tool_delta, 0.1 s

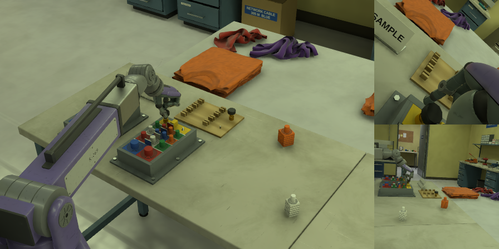R -104 1013 1511, 0 100 0, 62 0 78, 0, tips 1 34 122, 29 62 123, 6 35 80, -8 30 75, -17 31 65. Base. Camera 1115, -2 58 82, 100 3 0

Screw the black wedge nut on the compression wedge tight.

R500499500t510506498i492494498m500500500r500500500l500500500 B500500500
